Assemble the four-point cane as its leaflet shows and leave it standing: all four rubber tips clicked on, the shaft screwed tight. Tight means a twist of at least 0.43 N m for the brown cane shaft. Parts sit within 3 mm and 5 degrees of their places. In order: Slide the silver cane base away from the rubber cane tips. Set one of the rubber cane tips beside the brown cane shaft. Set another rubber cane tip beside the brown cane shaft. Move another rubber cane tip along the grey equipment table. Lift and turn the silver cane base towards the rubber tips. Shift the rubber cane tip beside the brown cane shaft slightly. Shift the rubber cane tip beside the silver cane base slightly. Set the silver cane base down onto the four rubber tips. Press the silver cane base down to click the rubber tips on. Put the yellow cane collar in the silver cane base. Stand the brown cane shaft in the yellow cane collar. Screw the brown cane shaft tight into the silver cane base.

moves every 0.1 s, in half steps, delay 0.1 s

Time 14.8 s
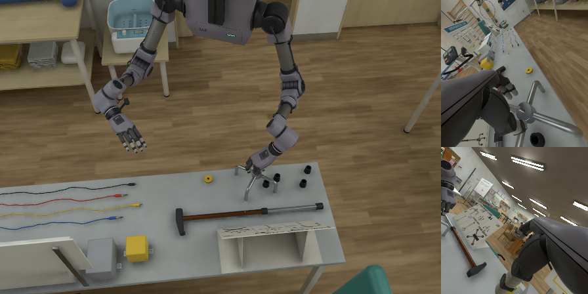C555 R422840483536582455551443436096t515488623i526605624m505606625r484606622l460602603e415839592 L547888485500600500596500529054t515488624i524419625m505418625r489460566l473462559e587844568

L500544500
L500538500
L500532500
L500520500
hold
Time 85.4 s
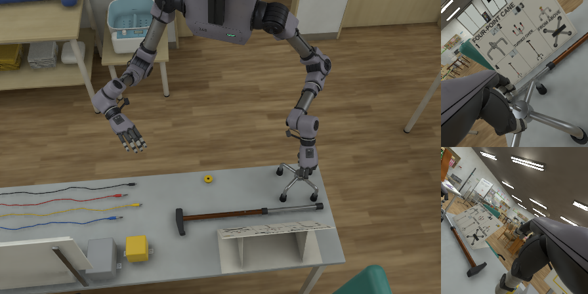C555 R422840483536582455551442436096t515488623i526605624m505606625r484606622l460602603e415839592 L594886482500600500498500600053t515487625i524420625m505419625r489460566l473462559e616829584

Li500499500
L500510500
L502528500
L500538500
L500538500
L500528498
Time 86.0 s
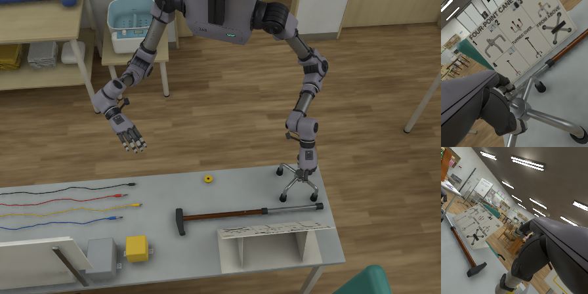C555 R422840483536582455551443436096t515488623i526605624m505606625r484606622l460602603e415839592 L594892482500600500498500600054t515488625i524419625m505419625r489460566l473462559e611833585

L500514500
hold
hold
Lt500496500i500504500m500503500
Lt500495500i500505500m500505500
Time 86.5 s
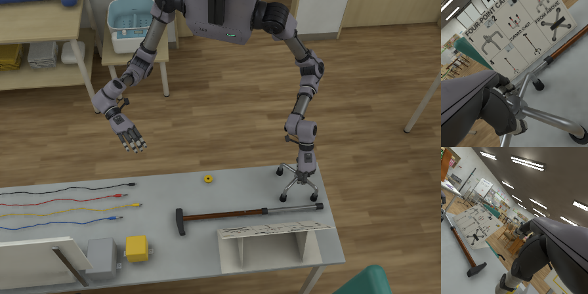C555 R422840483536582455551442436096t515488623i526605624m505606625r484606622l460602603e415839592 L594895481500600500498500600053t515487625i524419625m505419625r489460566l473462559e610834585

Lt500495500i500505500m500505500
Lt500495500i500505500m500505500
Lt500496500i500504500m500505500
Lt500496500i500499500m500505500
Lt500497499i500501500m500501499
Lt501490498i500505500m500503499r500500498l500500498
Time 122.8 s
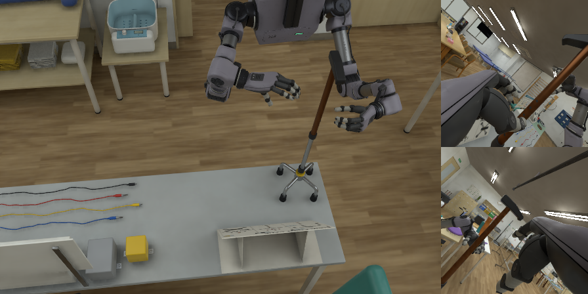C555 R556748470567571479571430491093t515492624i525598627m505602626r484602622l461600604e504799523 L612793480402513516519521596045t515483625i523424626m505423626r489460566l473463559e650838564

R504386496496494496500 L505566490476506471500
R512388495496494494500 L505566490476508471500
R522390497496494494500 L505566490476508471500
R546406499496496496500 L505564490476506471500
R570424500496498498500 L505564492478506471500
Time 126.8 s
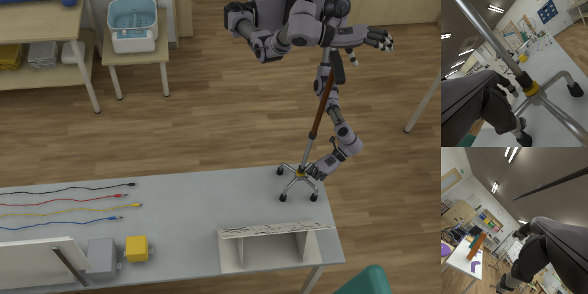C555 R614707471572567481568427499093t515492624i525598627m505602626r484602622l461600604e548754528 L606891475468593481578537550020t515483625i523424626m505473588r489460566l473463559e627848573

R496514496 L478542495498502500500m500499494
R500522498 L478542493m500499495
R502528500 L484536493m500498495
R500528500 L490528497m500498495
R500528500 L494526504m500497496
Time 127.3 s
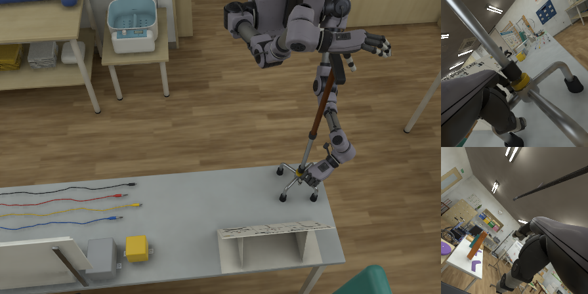C555 R613712470572567481568427499093t515492624i525598627m505602626r484602622l461600604e549759527 L601899474468593480579538549020t515483625i523424626m505472577r489460566l473463559e625846570

R500526500 L495532512m500495499
R500520500 L499540518m500494501
R496514498 L501544522m500492503
R481506489 L501544524m500492504
R463504478 Lm500492503
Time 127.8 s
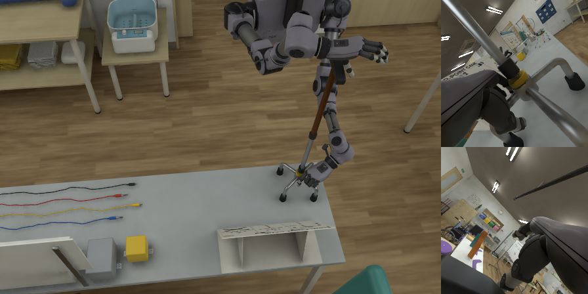C555 R612717469572567481568427499093t515492624i525598627m505602626r484602622l461600604e548766525 L601901473469592478579538548026t515483625i523424626m505460565r489460566l473463559e625847571

R435502478 Lm500494501
R411504489 Lm500498500
R405504518t499497500 Lm500505501
R417504549502500502500t499496499 Lm500507498
R439504576t500496499 Lm500507498
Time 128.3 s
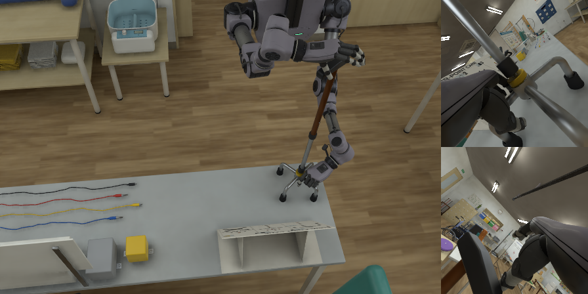C555 R592717470572567480568427499093t514492624i525598627m505602626r484602622l461600604e536770521 L601902473468592478579539548029t515483625i523424626m505456561r489460565l473463559e625847571

R460504595 Lm500507497
R494504603 Lm500506499
R524504597 Lm500505501
R543502572t502499500 Lm500503505
R545502543 Lm500501508
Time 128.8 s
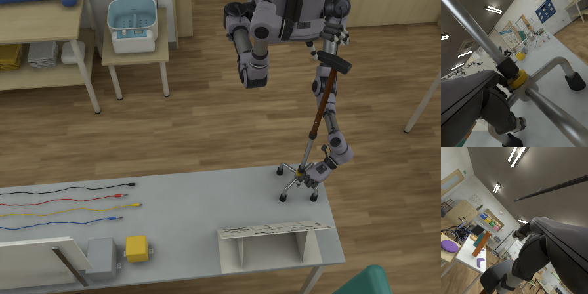C555 R591717492571567480569427498096t513489623i525598627m505602626r484602622l461600604e539781522 L600902473469593478579538548027t515483625i523424626m505460559r489460565l473463559e625846570

R531502522t503501501 Lm500500510
Lm500500511r500500501
Rt502503501 Lm500499510
Lm500500509
Rt501504501 Lm500502507
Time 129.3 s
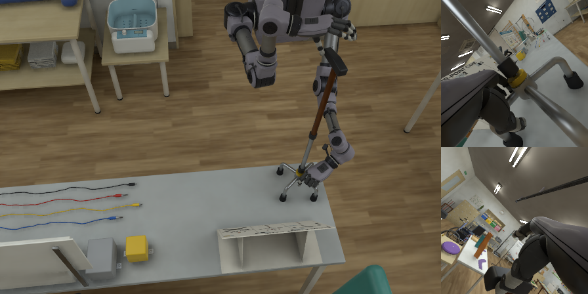C555 R595717494571568481569427498096t516489623i525598627m505602626r484602622l461600604e543781523 L601901474469592478579538548028t515483625i523424626m505457563r489460566l473463559e625847571

Rt501504501 Lm500503504
R502502506t501504501 Lm500505502
R521502515 Lm500506500
R546502523t500504501 Lm500506500
R577504515 Lm500505501
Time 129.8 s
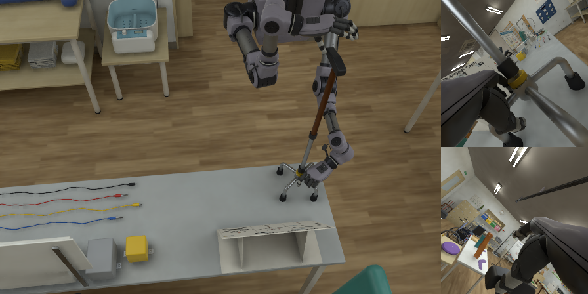C555 R599717496571568481569427498095t516490624i525598627m505602626r484602622l461600604e548781524 L600901473469592478579538548026t515483625i523424626m505460561r489460566l473463559e625847571

R598504494t500505501 Lm500504504
R596502458 Lm500502507
R574504425 Lm500500510
R534504404t499504501 Lm500499511
R498504396t499503500 Lm500499511
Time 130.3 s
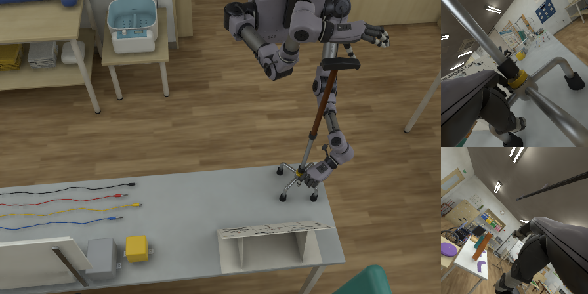C555 R619718482571568482569428498092t517494624i525598627m505602626r484602622l461600604e558772528 L601901474469593478579538548026t515483625i523424626m505460563r489460566l473463559e625847571

R456502403t498502500 Lm500499510
R421502421 Lm500500508
R395504454 Lm500502506
R387504491t498498499 Lm500504503
R394504533 L495538518m500505501
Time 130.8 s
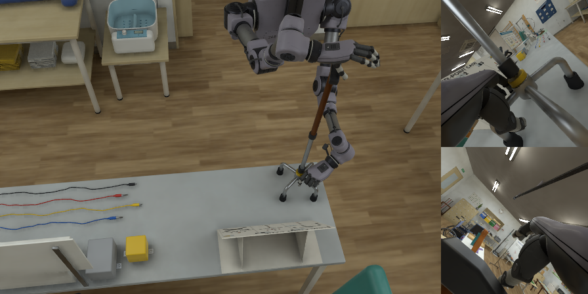C555 R600717466571568481569427498086t515499625i525598627m505602626r484602622l461600604e541766523 L601901474469592477579539548027t515483625i523424626m505459564r489460566l473463559e625847571

R412504568 Lm500506500
R444506598 Lm500505501
R483506611t502497500
R525504609 Lm500501505
R560504596502498502500t503498500 Lm500499508
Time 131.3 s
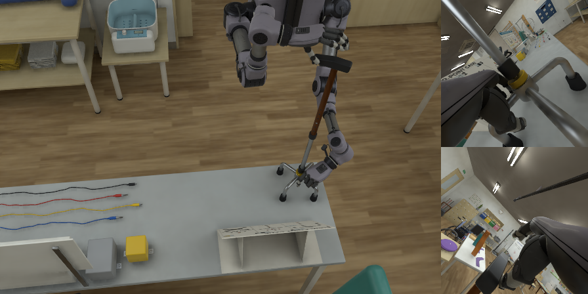C555 R589718489571567480568427498089t513496624i525598627m505602626r484602622l461600604e537780521 L600901473469593478579538548025t515483625i523424626m505462560r489460566l473463559e625847571

R590504567 Lm500498509
R606502533t504500500 Lm500497509
R606502489 Lm500498509
R595502454 Lm500500509
R569504420 Lm500502507
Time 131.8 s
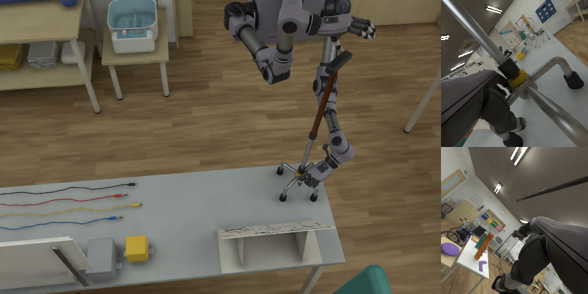C555 R615718493571568482569428498092t518493624i525598627m505602626r484602622l461600604e559778528 L601901474469592478579538548028t515483625i523424626m505458564r489460566l473463559e625847571

R536504400 Lm500503505
R491504394t498502501 Lm500504502
R456502399 Lm500505501
R421502425t496500500 Lm500506500
R397504452 Lm500505501
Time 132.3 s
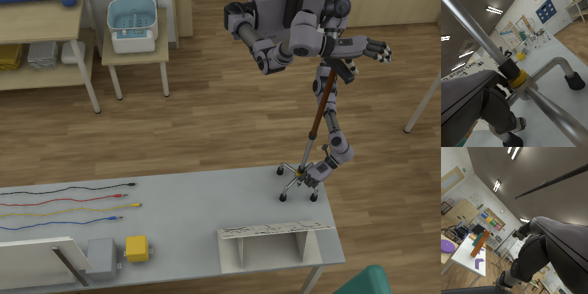C555 R612718468571568482569428499087t517498625i525598627m505602626r484602622l461600604e548764525 L600901473469592478579538548026t515483625i523424626m505460561r489460566l473463559e625847571

R387506495t497498499
R390504533 Lm500503505
R414504569 Lm500502508
R444506596 Lm500500510
R487506611t501498500 Lm500499511
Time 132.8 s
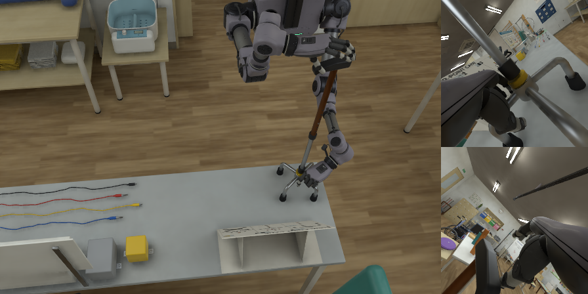C555 R588718478571568480569427499087t513498625i525598627m505602626r484602622l461600604e534776521 L601901473469593478579538548026t515483625i523424626m505461562r489460566l473463559e625847571

R521504613t502498500 Lm500499511
R560504592t503499500 Lm500499510
R586504565t504500500 Lm500500509
R604502528 Lm500501507
R608502489t503501500 Lm500502505
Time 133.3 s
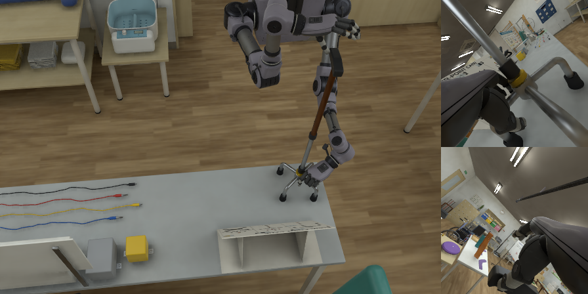C555 R605718497571568481569428498092t515494624i525598627m505602626r484602622l461600604e553781526 L601901474469592478579538548027t515483625i523424626m505459565r489460566l473463559e625847571

R591502450 Lm500503503
R569502422 Lm500504502
R532502402 Lm500504501
R495504392
R452504405t498502501 Lm500503503
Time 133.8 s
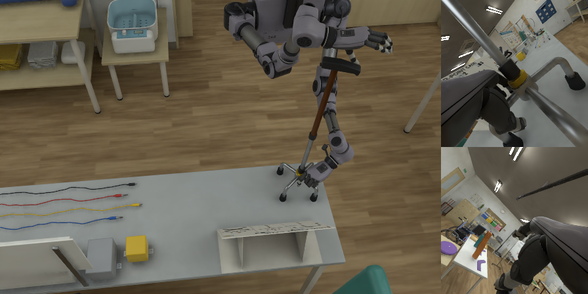C555 R619718479570569482570428499091t519495624i525599627m505602626r484602622l461600604e558773528 L600901473469592478579538548026t515483625i523424626m505461562r489460566l473463559e625847571

R421504423t497500500 Lm500502505
R399504458t496499500 Lm500501507
R385504491 Lm500500508
R396504535t498497499 Lm500499509
R414504569 Lm500499509
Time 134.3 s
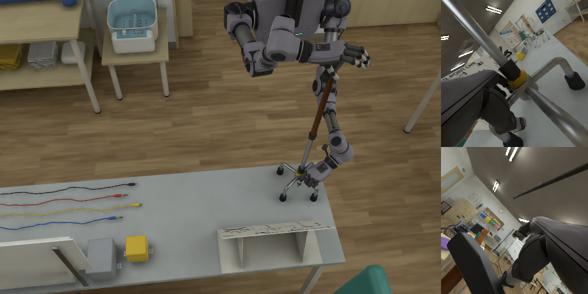C555 R597718467571568481569428498086t515499625i525599627m505602626r484602622l461600604e541767523 L601901473469593478579538548026t515483625i523424626m505460563r489460566l473463559e625847571

R448506597
R485506609t501497500 Lm500501508
R525504609t502498500 Lm500502507
R560502594t503499500 Lm500503505
R590502565 Lm500503504
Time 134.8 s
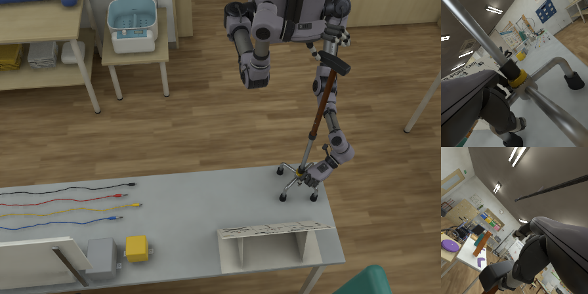C555 R594719494571568480569427499091t513495624i525599626m505602626r484602622l461600604e543782522 L601901474469592478579538548027t515483625i523424626m505459563r489460566l473463559e625847571

R604502528t504501500 Lm500504504
R603502486 Lm500504504
R595502452
R569504420
R538504401 Lm500502506
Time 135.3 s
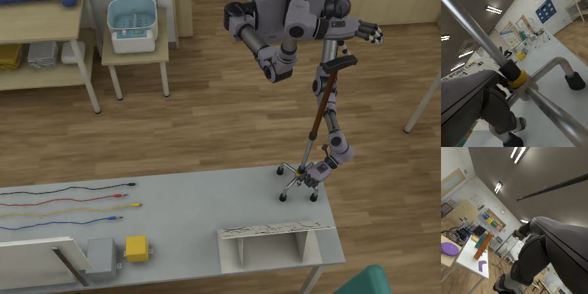C555 R618719488570569482570428499092t518494624i525599626m505602626r484602622l461600604e559776529 L601901473469592478579538548026t515483625i523424626m505461562r489460566l473463559e625847571

R499504412t499502501 Lm500501507
R476504439t498501500 Lm500500507
R476504467t497500500 Lm500499508
R487502489t496499500 Lm500499507
hold
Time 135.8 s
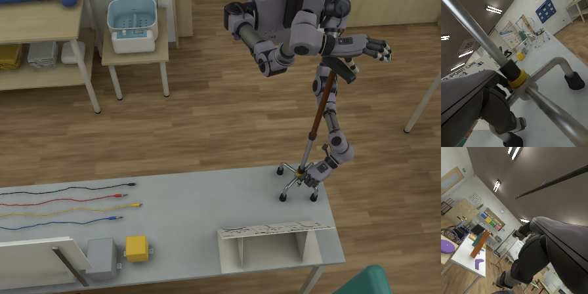C555 R617719474571568481569428498088t517498625i525599626m505602626r484602622l461600604e553769526 L601901474469592478579538548027t515483625i523424626m505459563r489460566l473463559e625847571

Rt497498499 Lm500501507
R498500502t498502501m500499500r500498500l500501500 Lm500503505
R500478502t499504500i500500499m500495500r500495500l500499501 Lm500504504
R498458504500496502500t500506500i500496499m500492500r501492500l501496502 Lm500504503
R479466511499488510500t501507499i499494499m500490500r501490500l502493503 Lm500504503
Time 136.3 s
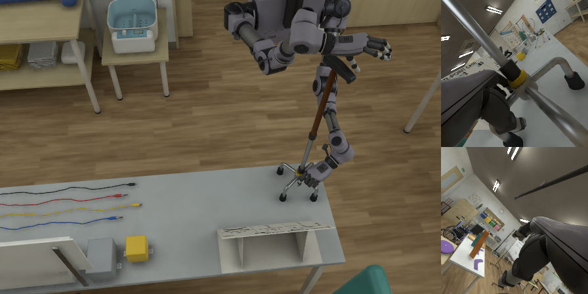C555 R616714474571568482569428499080t515502625i525597627m505597626r485597622l461599605e552763527 L601901473469592478579538548026t515483625i523424626m505460562r489460566l473463559e625847571

R457492517497480516500t500507499m500490500r501490500l502492503 Lm500504503
R445510519497474518500t500507499i500495499m500489500r501489500 Lm500503504
R445518521497474518500t500503500i499493500m500495500r500495500l501494502 Lm500503506
R445522521497472520500t500503500i499491500m500495500r500495500l501493502 Lm500501508
R447522521497472520500i500496500l502492501 Lm500500509
